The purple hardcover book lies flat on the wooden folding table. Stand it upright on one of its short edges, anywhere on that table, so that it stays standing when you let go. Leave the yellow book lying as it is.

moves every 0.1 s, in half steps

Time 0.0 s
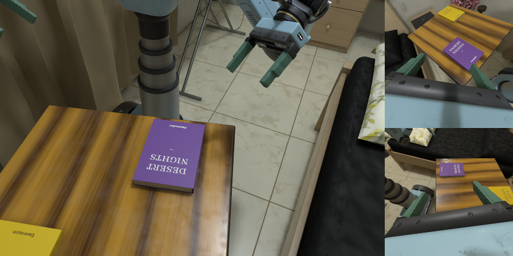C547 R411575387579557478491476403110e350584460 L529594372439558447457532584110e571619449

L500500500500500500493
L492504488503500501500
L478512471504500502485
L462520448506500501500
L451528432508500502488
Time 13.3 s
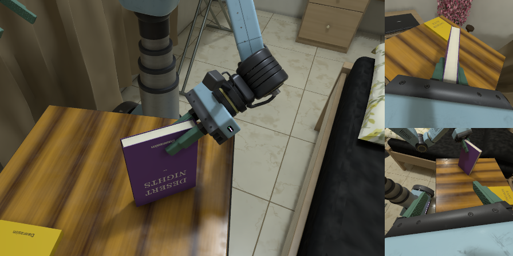C547 R411575387579557478491476403110e350584460 L489607334421552466461500592022e546622412

hold
L501498502501500502525
L498500501
L500500500500500500500
L500502500
L500500500500500500526
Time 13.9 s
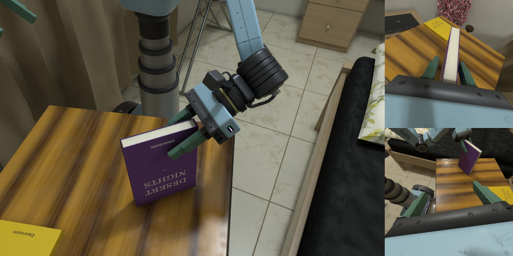C547 R411575387579557478491476403110e350584460 L489607334421552467461500592047e546621412

L509494506
L525484512
L547472519
L567458527
L580450532
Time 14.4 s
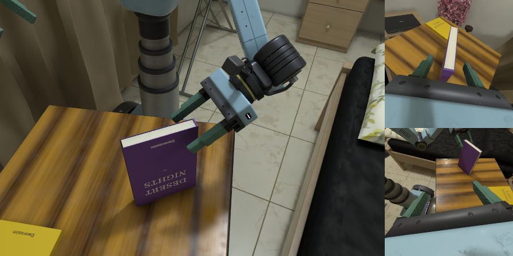C547 R411575387579557478491476403110e350584460 L498601339421552466461500592073e552620413

L583446533
L571454529
L555464523
L535478515
L514490507
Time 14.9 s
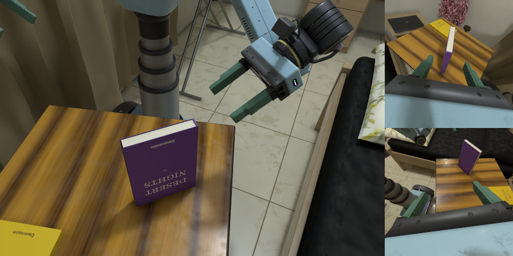C547 R411575387579557478491476403110e350584460 L515590346421552467461500592073e561616415

L503498501
hold
hold
hold
hold
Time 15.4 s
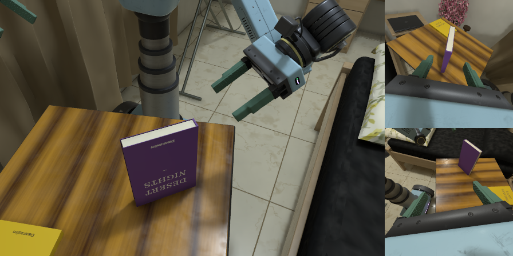C547 R411575387579557478491476403110e350584460 L515590346421552467461500592073e561616415

hold
hold
hold
hold
hold
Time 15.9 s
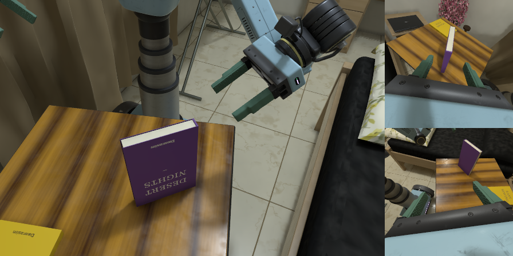C547 R411575387579557478491476403110e350584460 L515590346421552467461500592073e561616415

done
